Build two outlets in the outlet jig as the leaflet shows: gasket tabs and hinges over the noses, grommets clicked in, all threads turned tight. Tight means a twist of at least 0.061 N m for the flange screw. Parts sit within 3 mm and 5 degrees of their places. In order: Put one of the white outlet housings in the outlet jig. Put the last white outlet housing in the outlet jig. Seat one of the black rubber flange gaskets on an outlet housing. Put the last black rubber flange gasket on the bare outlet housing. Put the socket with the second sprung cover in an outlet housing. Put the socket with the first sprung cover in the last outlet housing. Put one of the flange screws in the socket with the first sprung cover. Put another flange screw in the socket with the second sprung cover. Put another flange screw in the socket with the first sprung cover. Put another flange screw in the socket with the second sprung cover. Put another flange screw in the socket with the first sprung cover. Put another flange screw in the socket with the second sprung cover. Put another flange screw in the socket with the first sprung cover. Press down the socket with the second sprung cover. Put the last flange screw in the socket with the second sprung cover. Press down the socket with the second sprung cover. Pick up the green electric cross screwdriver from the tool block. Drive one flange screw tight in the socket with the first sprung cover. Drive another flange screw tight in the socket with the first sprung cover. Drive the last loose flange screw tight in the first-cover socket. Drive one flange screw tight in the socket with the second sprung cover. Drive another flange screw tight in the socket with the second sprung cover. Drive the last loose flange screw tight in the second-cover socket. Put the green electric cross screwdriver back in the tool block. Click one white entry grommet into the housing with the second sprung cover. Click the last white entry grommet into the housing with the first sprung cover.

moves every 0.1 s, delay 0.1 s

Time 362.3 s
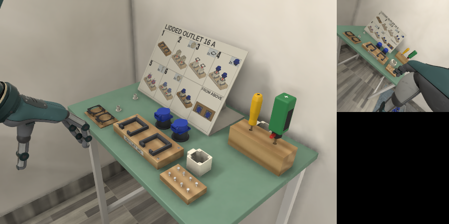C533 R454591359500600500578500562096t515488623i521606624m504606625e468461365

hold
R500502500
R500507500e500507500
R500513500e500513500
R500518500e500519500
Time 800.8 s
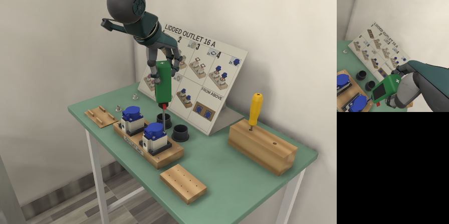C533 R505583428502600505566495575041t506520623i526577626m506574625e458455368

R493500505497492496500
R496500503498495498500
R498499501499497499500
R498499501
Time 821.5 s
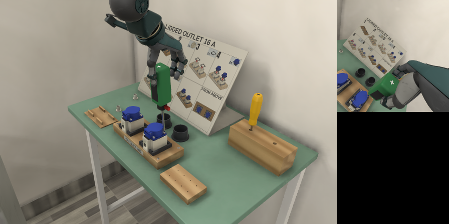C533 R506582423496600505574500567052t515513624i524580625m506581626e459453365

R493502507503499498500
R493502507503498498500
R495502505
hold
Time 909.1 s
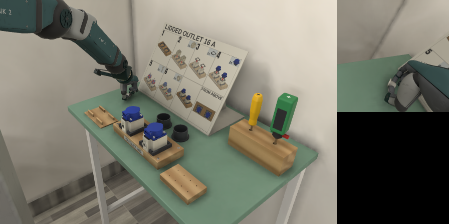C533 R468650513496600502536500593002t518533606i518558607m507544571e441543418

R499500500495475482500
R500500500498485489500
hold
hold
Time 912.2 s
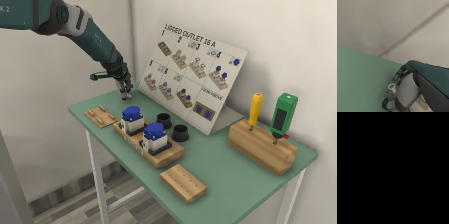C533 R466648514516599499508500600018t517523607i517570607m506544575e439541419

hold
Rt500505500i500495501
hold
Ri500495500
Ri501494500
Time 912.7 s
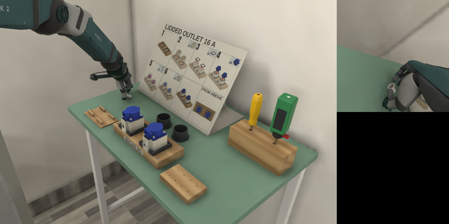C533 R466648514516599499508500600014t517527607i517567608m507544575e439541419

Rt500502500
Rt500498500i500499500
Rt500500499i500498499m500500498
Rt500501499m500500497
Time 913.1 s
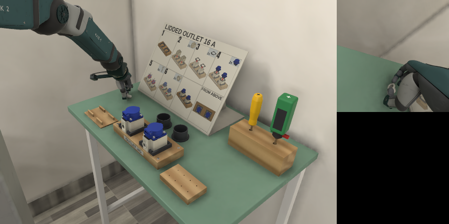C533 R466648514516599499508500600009t517529607i518562608m507544575e439541419

hold
Rt500499500i500499500m500500501
Rt500501500m500500501
Rm499500500
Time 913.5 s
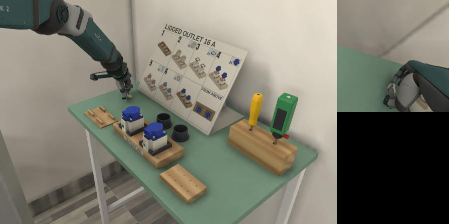C533 R466648514516599499508500600009t517529606i518561608m507544572e439541419

Ri500498499m500500498
Ri500499500m500500499
Rt500499500m500500501
Rt500497500i500502500
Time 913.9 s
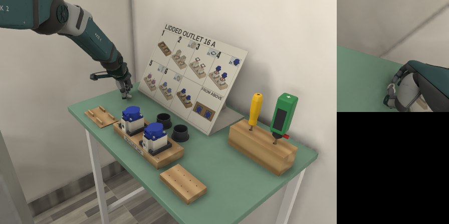C533 R466648514516599499508500600008t517529607i518561608m506544572e439541419

Rt499495500i499504500m500500501
Rt499494501i499509500
Rt500497500m500500501
hold
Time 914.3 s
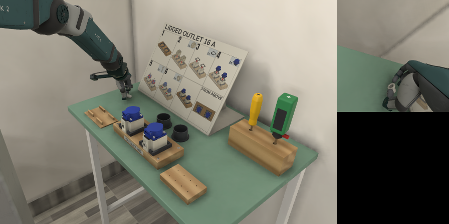C533 R466648514516599499508500600015t517525607i517565608m506544573e439541419

Ri500502499
hold
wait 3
R501500500500503502500
R501500500500505504500
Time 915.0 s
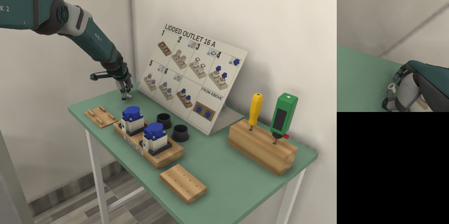C533 R466648514516599499508500600019t517523607i517570607m506544574e439541419

R501500500
R501500500500501501500
hold
hold
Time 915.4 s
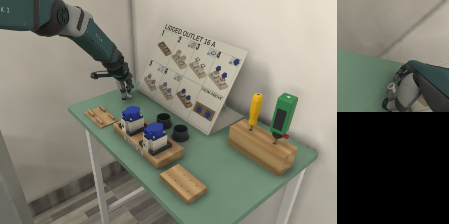C533 R466648514512599498513500599019t517523607i517570607m506544574e439542418

Rt500505500i500495501
hold
hold
Ri501494500
hold
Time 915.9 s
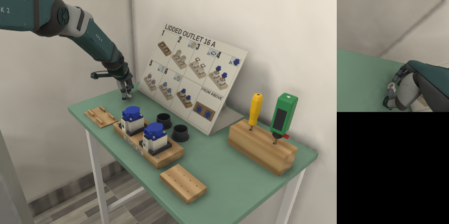C533 R466648514512599498513500599012t517528607i517566608m506544574e439542418

Rt500502500
Rt500503500
hold
Rt500499499i500498499
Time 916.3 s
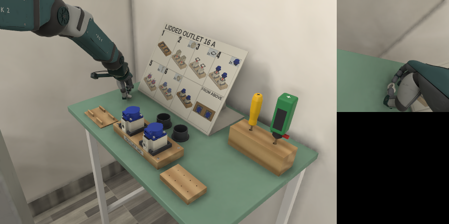C533 R466648514512599498513500599008t517529607i518562608m506544574e439542418

Rm500500498
Rt501500499i501496499
Rm500500497
hold
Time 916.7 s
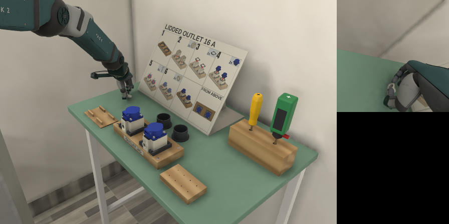C533 R466648514512599498513500599009t517528606i518561608m506544572e439542418

Ri500498499
hold
hold
Ri500499500
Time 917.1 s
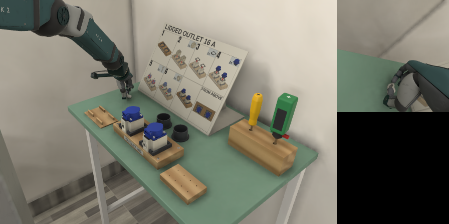C533 R466648514512599498513500599008t518529607i518560608m506544570e439542418

Rt500499500i500501500
Rt500496501i500503500
Rt499494501i500506500
Rt499495500i499509499m500500502
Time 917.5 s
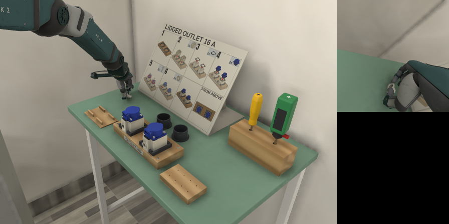C533 R466648514512599498513500599010t518528607i518562608m506544570e439542418

Rt499498499m500500503
hold
Rm500500502
hold
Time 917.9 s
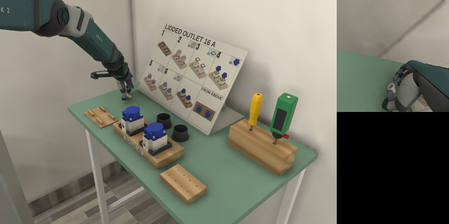C533 R466648514512599498513500599019t517523606i517570607m506544573e439542418

hold
hold
R499500500500497498500
R498500499500495496500
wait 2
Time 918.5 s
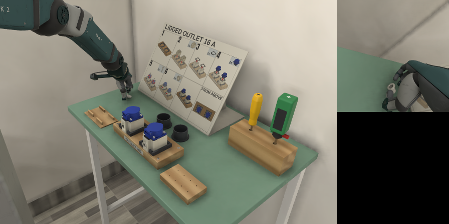C533 R466648514515599499509500600019t517523606i517570607m506544574e439541419

hold
Rt501505500i500495500
hold
Ri500495500
Rt500502500i500495500
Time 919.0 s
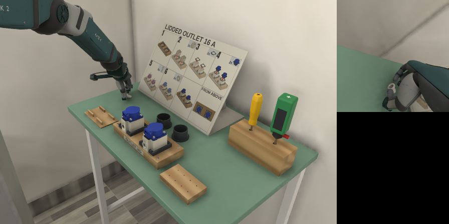C533 R466648513516599499508500600014t517526606i517567607m506544574e439541419

Ri501495500
Rt500497500i500499500
Rt500500499i500499500m500500499
Rt500504500i500499500m500500501
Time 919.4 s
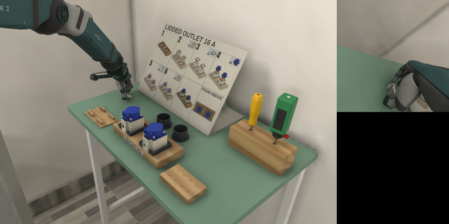C533 R466648513515599499508500600011t517527606i518563608m506544574e439541419

Rt500504500i500498500
Rt500504500m500500501
Rt500500499m500500499
Rm500500498
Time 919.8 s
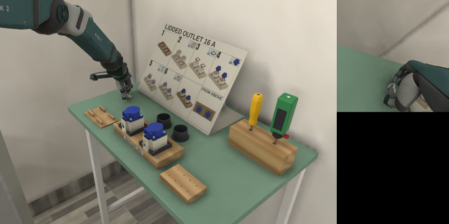C533 R466648513515599499508500600008t517530607i518562608m506543575e439541419

Rm500500497
Rt500501500i500498499m500500497
hold
hold
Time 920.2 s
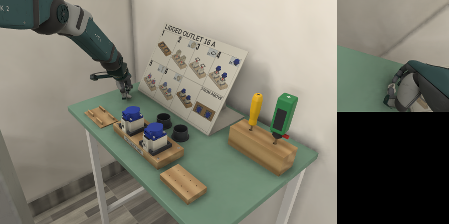C533 R466648513515599499508500600008t517530606i518562608m506544571e439541419

Ri500499500
Rt500500499i500500501m500500501
Rt500497500i500502500
R500500500t499495500i499504499
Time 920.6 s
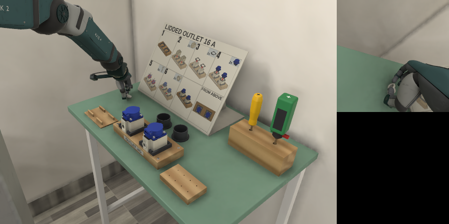C533 R466648513515599499508500600008t517530606i518562609m506543571e439541419

Rt499494500i499508499m500500501
Rm500500502
Rt500498500
Rm500500502
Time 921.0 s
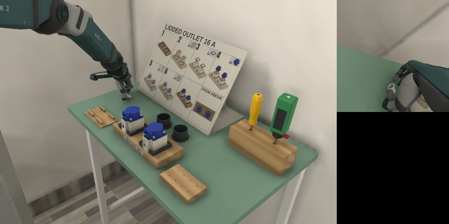C533 R466648513515599499508500600018t516524606i517570608m506543573e439541419

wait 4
R501500499
hold
hold
hold
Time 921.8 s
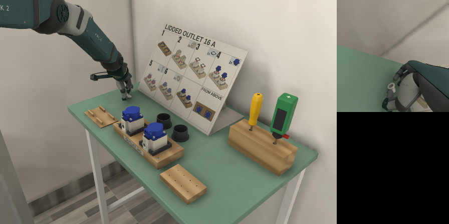C533 R466648513516599499509500600018t517524606i517570608m506543574e439541419

Rt501505500i501495500
hold
Ri501495500
Rt500502500i500495500
Ri500495500
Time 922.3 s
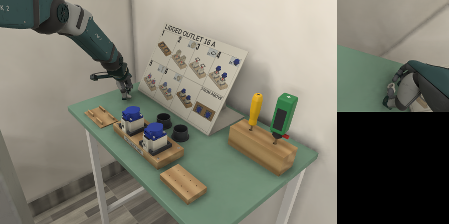C533 R466648513516599499509500600011t518528606i518565608m506543574e439541419

Rt500502500
Rt500503500
Rt500504500
Rt500500499i500498499m500500499
Rm500500498
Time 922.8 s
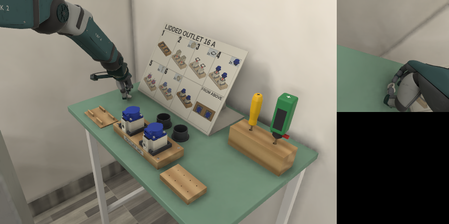C533 R466648513516599499509500600007t517530607i518562608m506543574e439540419

Rt500499499m500500497
Rt500501500
hold
hold
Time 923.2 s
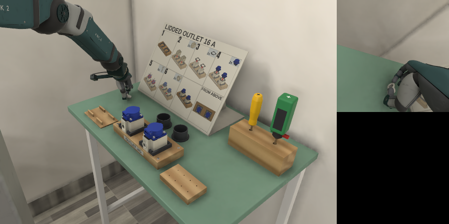C533 R466648513516599499509500600008t517529606i518561608m507543571e439541419

R500485500
R500469500
R500455499
R500449494499498499500
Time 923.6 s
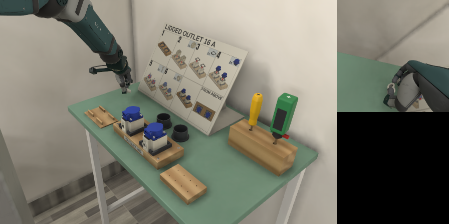C533 R466639513516599499509500600008t517530607i518561608m507543571e440532420

R498454476497491493500
R496466457494484488500
R495482444493480485500
R495496437492478483500
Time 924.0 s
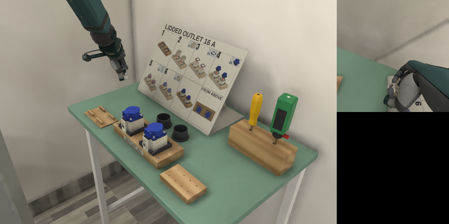C533 R465622500529596499492504600008t517530607i518561608m507543571e440504420

R496503434492477483500
R497504433492477483500
R498504433491478483500
R498504434491478483500
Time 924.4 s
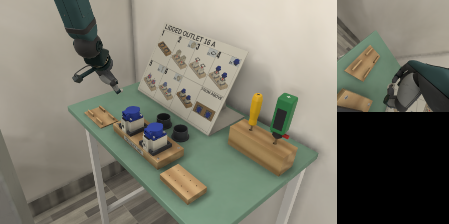C533 R465622472553585504462520590008t518530607i518561608m507543571e440489415

R499505437492479484500
R500509442493482485500
R501518455494486489500
R502527470495491492500
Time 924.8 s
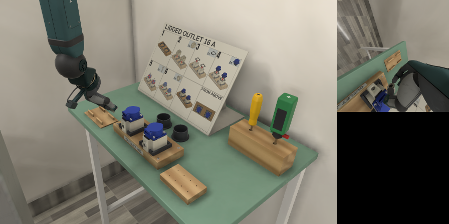C533 R465625446569571514444539573008t518530607i518561608m507543571e443485412

R504530485497496496500
R506527497
R508518503499500499500
R509510504
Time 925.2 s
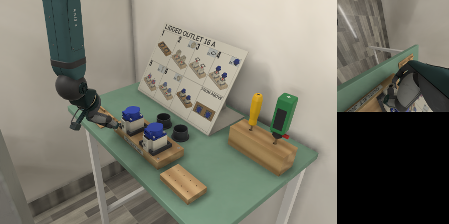C533 R467636441572568516442545569008t518530607i518561608m507543571e447496415

R506504503
R501501501499500500500
hold
R500500500500500500500
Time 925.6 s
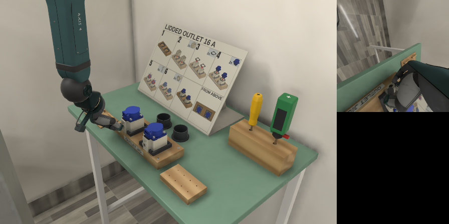C533 R469638442572568515442546568008t518530607i518561608m507543571e448499415

hold
R501501501
R501501502
R502501503
R504501503498501501500
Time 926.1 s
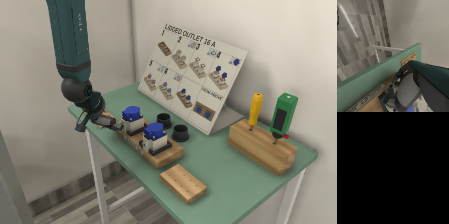C533 R469638443572568515443546568008t518530607i518561608m507543571e448499415

R504500503494504505500
R502498503491507508500
R502497503491507508500
R502497503492506507500
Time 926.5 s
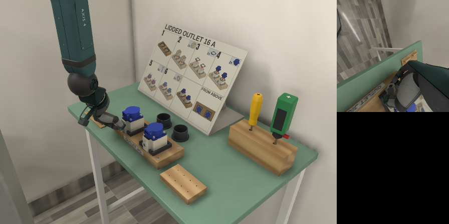C533 R470639444568573506443547567008t518530607i518561608m507543571e449497415

R501499502495503504500
hold
hold
hold
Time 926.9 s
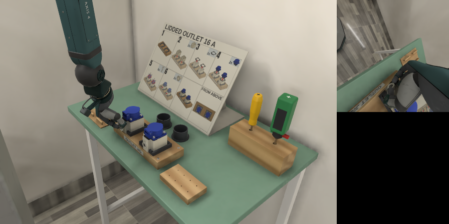C533 R471638444563577497444549567008t518530607i518561608m507543571e449495414

R501499501499501501500
R503499502497502502500
R503499503
R502500502
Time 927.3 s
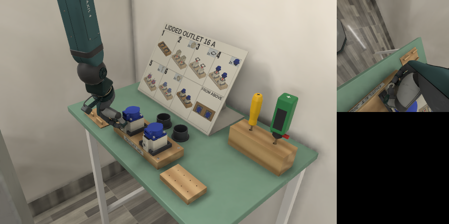C533 R471638445562578494444550566008t518530607i518561608m507543571e449495414

R502500501
hold
R501500501
hold
